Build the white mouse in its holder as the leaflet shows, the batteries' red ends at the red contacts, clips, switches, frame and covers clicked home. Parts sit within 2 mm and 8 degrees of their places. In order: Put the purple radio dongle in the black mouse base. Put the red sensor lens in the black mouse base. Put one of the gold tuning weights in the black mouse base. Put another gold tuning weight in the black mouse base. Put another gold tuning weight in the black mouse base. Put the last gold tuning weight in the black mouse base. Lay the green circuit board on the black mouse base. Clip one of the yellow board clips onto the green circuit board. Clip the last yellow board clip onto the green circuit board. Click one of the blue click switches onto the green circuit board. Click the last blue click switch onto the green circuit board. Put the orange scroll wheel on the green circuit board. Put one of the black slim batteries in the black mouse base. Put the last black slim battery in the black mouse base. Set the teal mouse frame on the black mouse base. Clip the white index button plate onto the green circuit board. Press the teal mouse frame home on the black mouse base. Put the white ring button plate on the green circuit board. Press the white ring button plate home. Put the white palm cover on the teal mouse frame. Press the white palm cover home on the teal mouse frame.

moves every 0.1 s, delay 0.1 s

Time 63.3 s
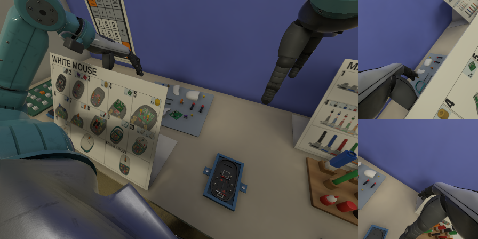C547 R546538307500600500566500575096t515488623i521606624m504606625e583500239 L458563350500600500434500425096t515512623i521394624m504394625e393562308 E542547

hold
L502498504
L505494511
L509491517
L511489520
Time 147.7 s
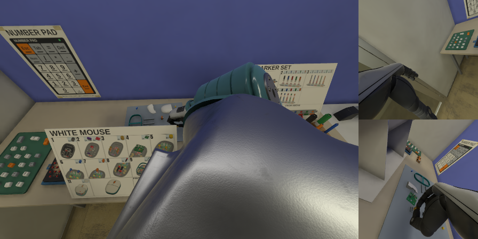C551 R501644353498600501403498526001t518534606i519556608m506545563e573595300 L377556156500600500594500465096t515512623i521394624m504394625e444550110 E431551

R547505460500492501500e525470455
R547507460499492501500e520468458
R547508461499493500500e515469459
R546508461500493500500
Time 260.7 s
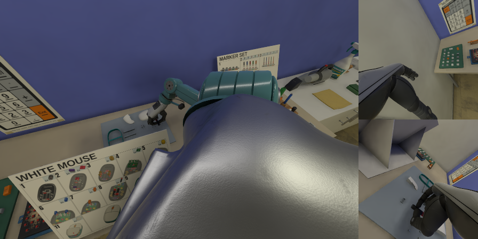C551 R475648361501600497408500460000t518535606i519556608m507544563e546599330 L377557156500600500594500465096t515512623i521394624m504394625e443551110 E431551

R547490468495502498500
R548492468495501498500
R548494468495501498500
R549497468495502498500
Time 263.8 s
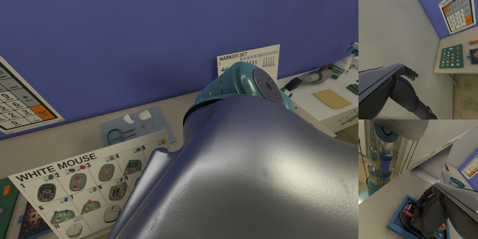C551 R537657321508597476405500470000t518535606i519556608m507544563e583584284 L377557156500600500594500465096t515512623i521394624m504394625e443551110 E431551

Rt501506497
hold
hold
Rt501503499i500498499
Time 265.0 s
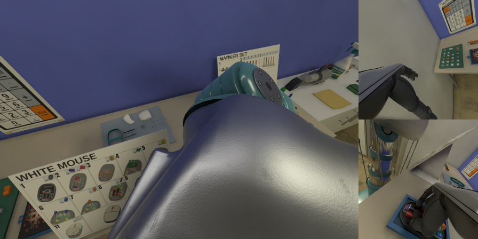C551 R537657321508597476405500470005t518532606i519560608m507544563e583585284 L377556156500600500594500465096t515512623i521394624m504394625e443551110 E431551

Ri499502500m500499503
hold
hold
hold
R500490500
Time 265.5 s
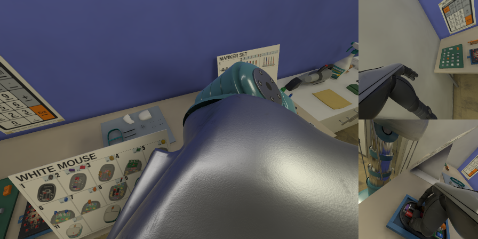C551 R537657321508597476405500470005t518532606i518561608m507544566e583585284 L377556156500600500594500465096t515512623i521394624m504394625e443551110 E431551

R497480501
R486479507502500500500m500500503
R472484514504499501500m500500506e495508511
R458490521506497502500m500500506
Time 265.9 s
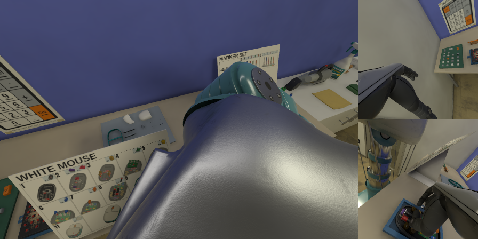C551 R534651322508597478405501470005t518532606i518562608m507543567e585583285 L377556156500600500594500465096t515512623i521394624m504394625e443551110 E431551

R448493526508497503500m500500505
R443493528508497504500
R443494528508497504500
R447495526508497503500
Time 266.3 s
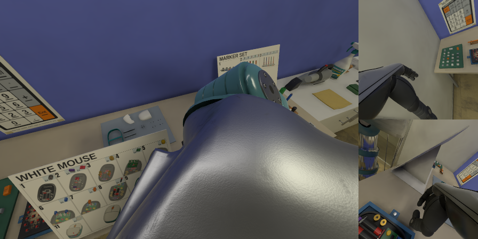C551 R513647332505599488406501466005t518532606i518562608m507543573e578591297 L377557156500600500594500465096t515512623i521394624m504394625e443551110 E431551

R452495524507497503500e472517529
R463496518506498503500
R475498512504499502500
R488499506
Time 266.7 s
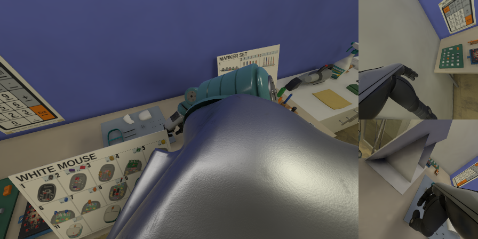C551 R493645343501600498407501462005t518532606i518562608m507543574e567598310 L377557156500600500594500465096t515512623i521394624m504394625e443551110 E431551

R497499502501500501500
hold
hold
hold
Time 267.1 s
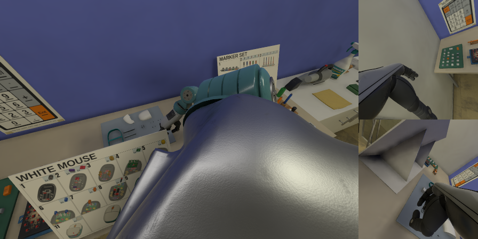C551 R490645344500600500408500462005t518532606i518562608m507543574e565598311 L377557156500600500594500465096t515512623i521394624m504394625e443551110 E431551

Re509489511
Re516478521
Re517472525
Re514470526
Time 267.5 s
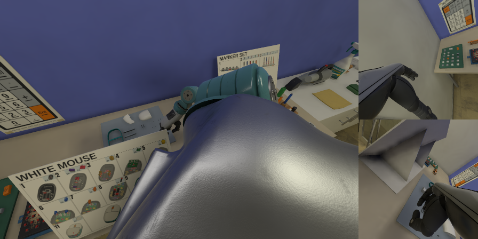C551 R490645344500600500408500462005t518532606i518562608m507543574e568594316 L377556156500600500594500465096t515512623i521394624m504394625e443551110 E431551

Re511469526
Re508471524
hold
Re501493506
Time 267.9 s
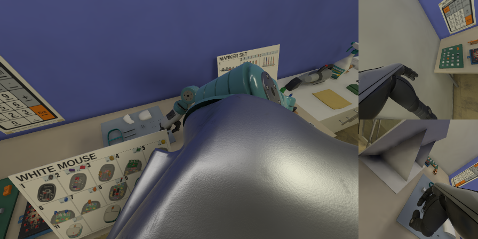C551 R490645344500600500408500462005t518532606i518562608m507543574e573581327 L377556156500600500594500465096t515512623i521394624m504394625e443551110 E431551

R499500500
hold
hold
R490500500
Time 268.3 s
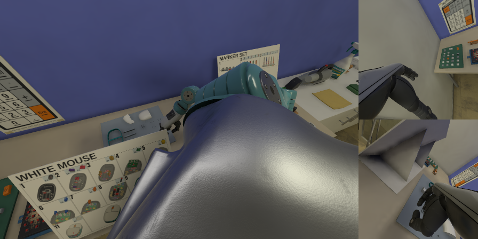C551 R490645344500600500408500462005t518532606i518562608m507543574e574579328 L377556156500600500594500465096t515512623i521394624m504394625e443551110 E431551

R478501500500499500500
R463501501
R452501501500499500500
R444501501
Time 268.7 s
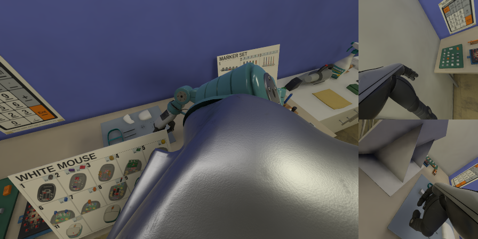C551 R481645344500600500408500461005t518532606i518562608m507543574e567581333 L377556156500600500594500465096t515512623i521394624m504394625e443551110 E431551

R441502501e449520517
R440502501500499501500e445523509
R439501500e443522504
R439501500500499501500e441519501
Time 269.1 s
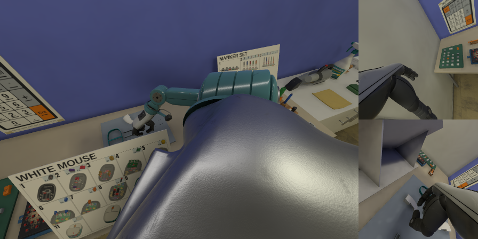C551 R456646345501600500408501460005t518532606i518562608m507543574e546589341 L377556156500600500594500465096t515512623i521394624m504394625e443551110 E431551

R440501500500499501500e440515497
R444501500500499501500
R450501500
R462500500501499500500
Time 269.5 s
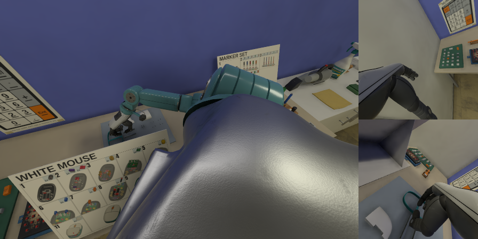C551 R431647345500600499409500458005t518532606i518562608m507543574e520596340 L377556156500600500594500465096t515512623i521394624m504394625e443551110 E431551

R475500500
R488500500
R496500500500500501500
R500500500
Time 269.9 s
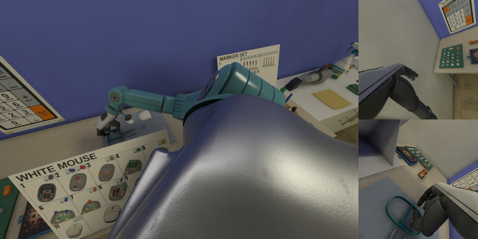C551 R419647344501600500410501457005t518532606i518562608m507543574e508595338 L377556156500600500594500465096t515512623i521394624m504394625e443551110 E431551

hold
hold
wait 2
Rt500500502i499501502m499500501
Rt500493510i499510511m499501512
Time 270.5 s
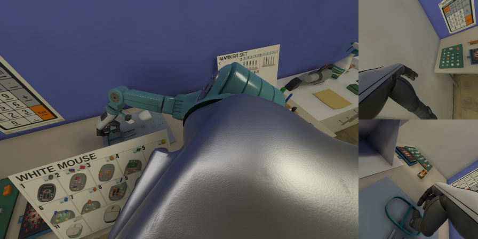C551 R419647344500600500410500457005t518532606i518562608m507543574e508596338 L377556156500600500594500465096t515512623i521394624m504394625e443551110 E431551

Rt501480517i498525517m498512533
Rt498463515i502537513m498542547
Rt499466508i504533504m498555538
Rt499476501i503515500m499545517
